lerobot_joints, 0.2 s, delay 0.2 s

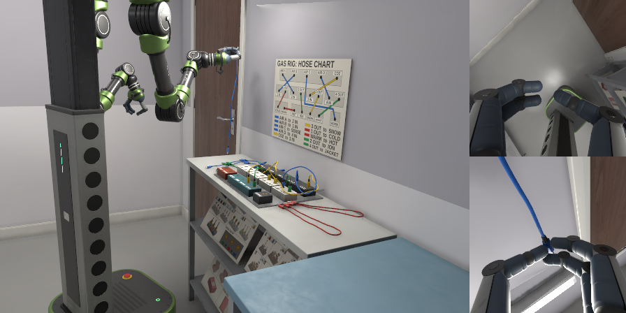R joints -28 19 114 -79 -72 -20, 679 -102 1403, 94 -7 32, -2 97 26, 0, tips 0 -8 131, 12 12 132, -12 -1 128. L joints 27 -14 140 29 -110 100, 359 341 1059, 11 31 -94, 48 -85 -23, 16, tips 0 17 130, 12 -16 131, -12 -16 131. Torso joints 744. Base. Camera -721 -1387 1334, 72 65 -24, 68 -73 3
{"right_j1.pos": -27.7, "right_j2.pos": 19.0, "right_j3.pos": 114.3, "right_j4.pos": -79.4, "right_j5.pos": -72.4, "right_j6.pos": -20.0, "right_grip.pos": 0, "right_thumb_x.pos": 0.0, "right_thumb_y.pos": -8.1, "right_thumb_z.pos": 130.7, "right_index_x.pos": 11.5, "right_index_y.pos": 11.9, "right_index_z.pos": 131.6, "right_middle_x.pos": -11.5, "right_middle_y.pos": -0.5, "right_middle_z.pos": 127.8, "left_j1.pos": 26.8, "left_j2.pos": -14.0, "left_j3.pos": 140.4, "left_j4.pos": 28.6, "left_j5.pos": -110.0, "left_j6.pos": 100.0, "left_grip.pos": 12, "left_thumb_x.pos": 0.0, "left_thumb_y.pos": 16.9, "left_thumb_z.pos": 129.8, "left_index_x.pos": 11.5, "left_index_y.pos": -15.7, "left_index_z.pos": 130.8, "left_middle_x.pos": -11.5, "left_middle_y.pos": -15.9, "left_middle_z.pos": 130.7, "t1.pos": 744.4, "forward.pos": 0.0, "left.pos": 0.0, "turn_left.pos": 0.0}

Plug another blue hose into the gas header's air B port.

{"right_j1.pos": -30.7, "right_j2.pos": 10.5, "right_j3.pos": 111.6, "right_j4.pos": -84.7, "right_j5.pos": -73.3, "right_j6.pos": -8.1, "right_grip.pos": 0, "right_thumb_x.pos": 0.0, "right_thumb_y.pos": 0.0, "right_thumb_z.pos": 125.7, "right_index_x.pos": 11.5, "right_index_y.pos": -2.1, "right_index_z.pos": 123.5, "right_middle_x.pos": -11.5, "right_middle_y.pos": -1.8, "right_middle_z.pos": 126.5, "left_j1.pos": 26.8, "left_j2.pos": -14.0, "left_j3.pos": 140.4, "left_j4.pos": 28.6, "left_j5.pos": -110.0, "left_j6.pos": 100.0, "left_grip.pos": 12, "left_thumb_x.pos": 0.0, "left_thumb_y.pos": 16.6, "left_thumb_z.pos": 129.9, "left_index_x.pos": 11.5, "left_index_y.pos": -16.4, "left_index_z.pos": 130.8, "left_middle_x.pos": -11.5, "left_middle_y.pos": -16.0, "left_middle_z.pos": 130.7, "t1.pos": 744.4, "forward.pos": 0.0, "left.pos": 0.0, "turn_left.pos": 0.0}
